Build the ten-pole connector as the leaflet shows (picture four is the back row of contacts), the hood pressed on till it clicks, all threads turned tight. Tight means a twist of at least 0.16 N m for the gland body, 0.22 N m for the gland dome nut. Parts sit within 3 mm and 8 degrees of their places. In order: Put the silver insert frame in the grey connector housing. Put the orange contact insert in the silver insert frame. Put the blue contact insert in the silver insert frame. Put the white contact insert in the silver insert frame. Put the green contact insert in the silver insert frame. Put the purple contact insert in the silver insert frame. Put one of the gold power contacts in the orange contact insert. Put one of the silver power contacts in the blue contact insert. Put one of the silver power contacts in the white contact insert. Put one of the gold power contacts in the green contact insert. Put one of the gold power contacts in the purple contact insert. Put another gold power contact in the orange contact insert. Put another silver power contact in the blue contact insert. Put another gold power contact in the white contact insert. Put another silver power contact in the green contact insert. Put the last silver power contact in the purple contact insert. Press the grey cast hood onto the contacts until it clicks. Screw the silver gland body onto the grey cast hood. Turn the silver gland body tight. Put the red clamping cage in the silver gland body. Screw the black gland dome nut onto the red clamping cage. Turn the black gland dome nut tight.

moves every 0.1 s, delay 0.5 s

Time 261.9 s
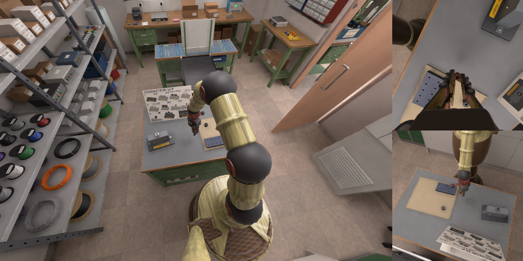C558 R495722387501600500427501568013e518568328

R433487496500476501500
R436487496500476501500
R441488495500477502500
R451492496499478502500
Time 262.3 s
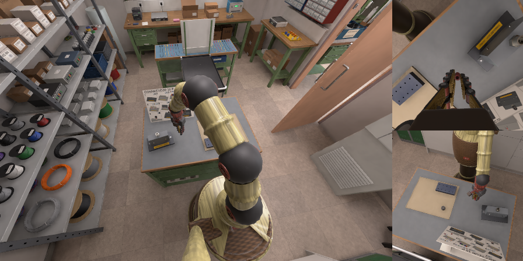C558 R467717385501600500408501540013e505569324

R461496497500481501500
R472501498500485501500
R482504498500490501500
R492505498500495501500
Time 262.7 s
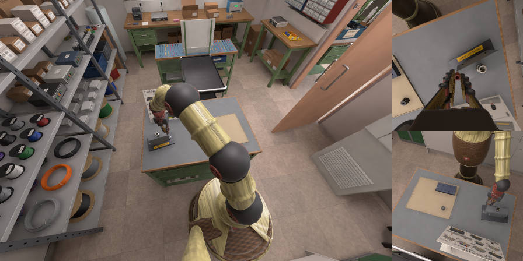C558 R441713384502600500400502507013e492574321

R498502499
hold
hold
hold
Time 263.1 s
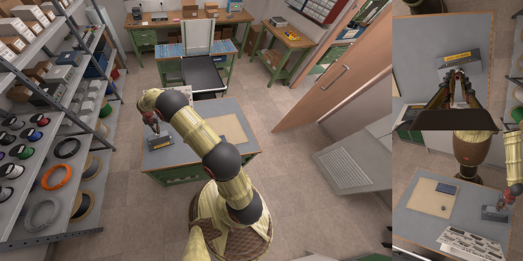C558 R425712383501600500402501482013e483579321

hold
R502499499
R503498499
hold
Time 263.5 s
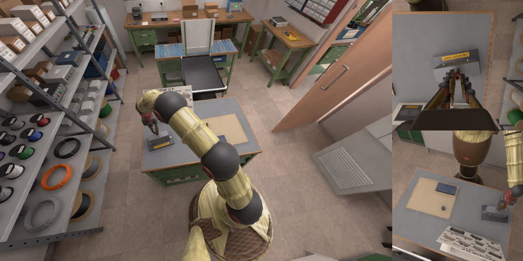C558 R424714383500600500402500480013e482581321

hold
hold
hold
hold
hold
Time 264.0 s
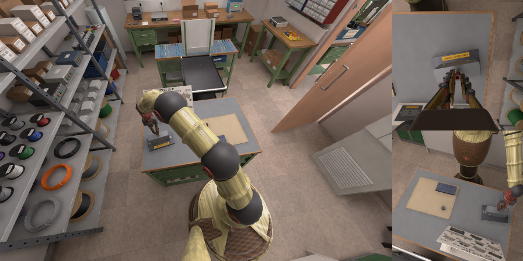C558 R424714383500600500402500480013e482581321

hold
R502499501
R501501502
R501502501
R501502500
R501501499
R501501499
R501501499
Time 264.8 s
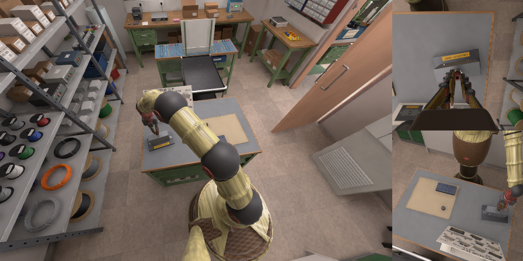C558 R424714383500600500402500480013e482581321

R502502499
R502502499
R502503499
R501503499
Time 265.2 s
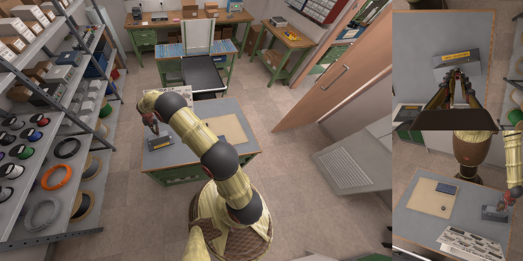C558 R424715383501600500402501480013e482582322

R501503499
R501501499
hold
hold
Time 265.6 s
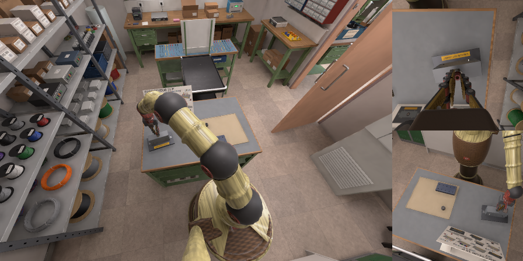C558 R424717384500600500402500480013e481583322

R502498499500500500510
R502498499500500500509
hold
hold
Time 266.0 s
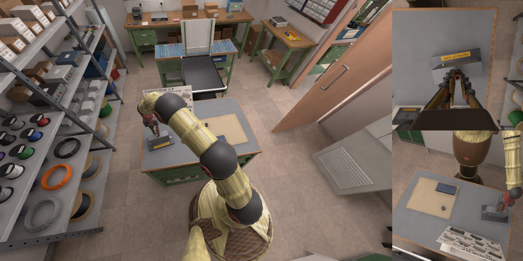C558 R424719384500600500402500480013e481584323

hold
R501498499
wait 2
R502494499
R502488499
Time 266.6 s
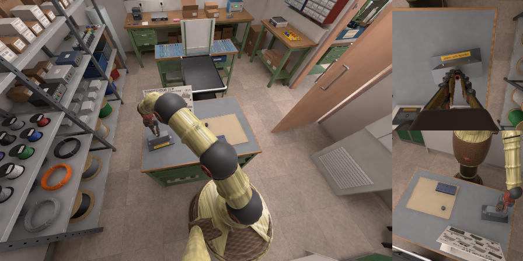C558 R424719384501600500402500480017e481584322

R508482502500501500500
R518480506500503500500
R532486512500505500526
R546498518500507501500
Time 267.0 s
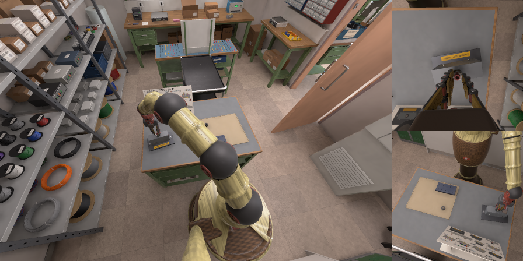C558 R424719383501600500402501480023e481584322

R557509522500508500500
R561514524500508500500
R561514524500507500500
R562515524500507500500
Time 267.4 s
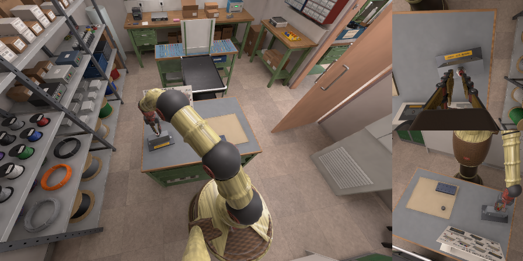C558 R429712385500600500402500482023e484580322

R563515523500507499500
R563515524501508499500
R563515524501508499500
R562515525501508499500
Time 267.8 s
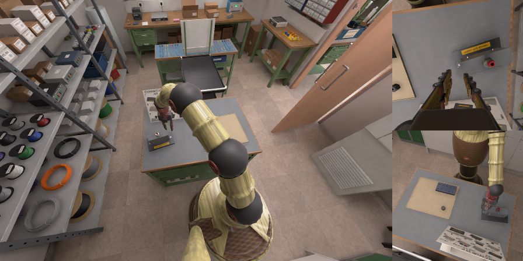C558 R450717394500600500400500493037e494578327

R562514525500508500500
R562514525500508500500
R561515523501508499500
R558514522501507499500
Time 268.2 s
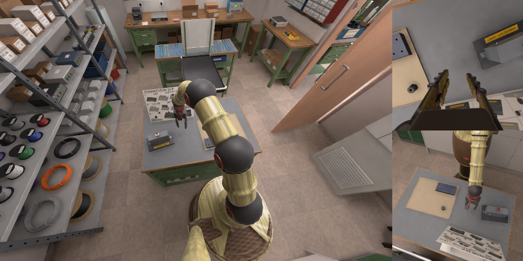C558 R476724404500600500400500504049e506580335

R551513519501507499500
R543512517501507499500
R532512512501506499500
R522513508501504500500
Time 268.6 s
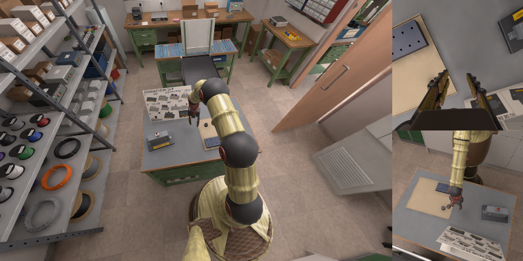C558 R501730414499600499401499515048e519585342

R513511505501502500500
R506507501
R501501500
Re497504508
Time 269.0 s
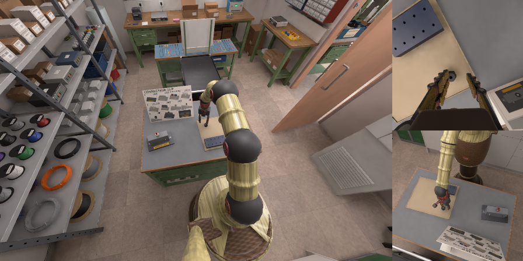C558 R520737422500600499403500525048e529591348

hold
hold
hold
hold
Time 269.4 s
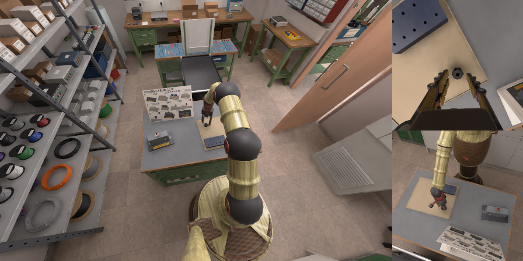C558 R525741424500600500404500528048e533596350

hold
R500498498
hold
hold
hold
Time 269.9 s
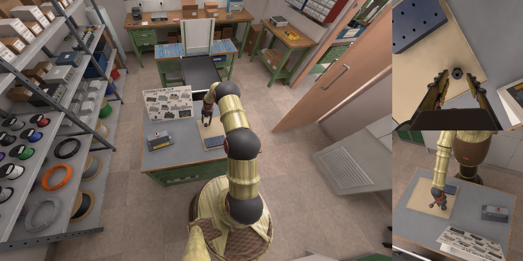C558 R525741424500600500404500527049e533595351

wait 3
R500503499500501500500
R501508499
R501512499
R501511500500501500476
R500511499
R500509499
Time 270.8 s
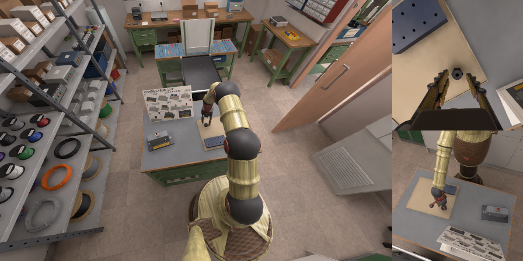C558 R524741424500600500404500528048e533595351

R500505499
hold
hold
R501499498500499500490
